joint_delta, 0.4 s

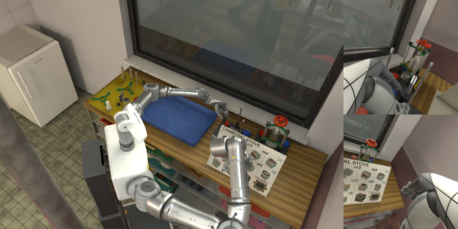R joints 82 66 -41 116 -104 101 -117, 533 -176 1255, 0 0 -100, 100 0 0, 104, tips 9 -10 133, 25 112 135, 6 113 135, -11 113 131. L joints 36 63 -36 82 113 -33 17, 733 349 973, 7 -82 -57, -100 -6 -4, 6, tips 16 -36 134, 17 -67 135, 7 -49 67, -11 -47 60. Torso joints 775. Base. Camera 58 -798 2407, 17 65 -74, 96 -26 -1

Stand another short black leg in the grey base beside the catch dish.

R501500500499501501499500t500500500m500500500r500500500 L472426523410519484389494t502477492i504522492m500500500r500500500 T499 B500500500
